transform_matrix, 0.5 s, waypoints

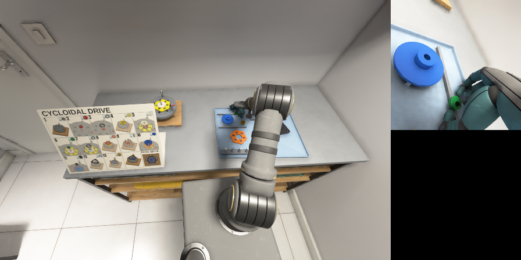R 543 -135 6, 0 0 -100, 81 58 0, 17, tips 14 19 90, 14 60 92, 5 36 62. Base. Head -6 57. Camera 10 151 690, 55 -6 -83, -10 -99 0
matrix: -0.584 0.812 0.001 0.543 0.812 0.584 0.000 -0.135 -0.001 0.000 -1.000 0.006; gripper: 0.017; thumb: 0.014 0.019 0.090; index: 0.014 0.060 0.092; middle: 0.005 0.036 0.062
base: 0.000 0.000 0.000
head: -0.103 0.987

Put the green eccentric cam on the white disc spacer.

matrix: -0.583 0.812 0.001 0.542 0.812 0.583 0.000 -0.135 0.000 0.001 -1.000 0.006; gripper: 0.008; thumb: 0.015 0.024 0.090; index: 0.014 0.052 0.092
